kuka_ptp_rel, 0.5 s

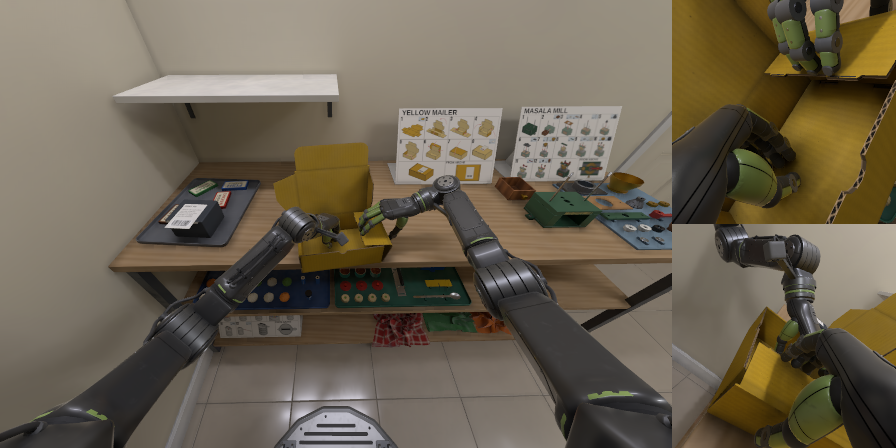R joints 60 17 -27 40 96 -98 -88, 564 -121 71, -8 46 -89, -14 88 46, 79, tips 15 1 125, 21 94 126, 4 95 125, -12 96 122, -28 94 108. L joints 44 13 -45 88 25 -67 21, 582 14 20, 13 -8 -99, -89 42 -15, 12, tips 15 -34 125, 21 -60 125, 4 -60 125, -12 -61 122, -28 -63 109. Torso joints 368. Base. Head 0 43. Camera 104 -1 542, 73 0 -68, 0 -100 0

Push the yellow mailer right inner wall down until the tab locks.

R: PTP_REL {A1 0.12, A2 -1.01, A3 0.76, A4 -2.52, A5 0.76, A6 -0.14, A7 -1.57}
R: GRIP(56.6)
R: SET_thumb({thumb_x 0.1, thumb_y 2.1, thumb_z 0.1})
R: SET_index({index_x 0.2, index_y -14.6, index_z 0.0})
R: SET_middle({middle_x 0.2, middle_y -1.6, middle_z 0.4})
R: SET_ring({ring_x 0.1, ring_y -20.2, ring_z 0.1})
R: SET_little({little_x 0.4, little_y -17.6, little_z 0.4})
L: GRIP(25.6)
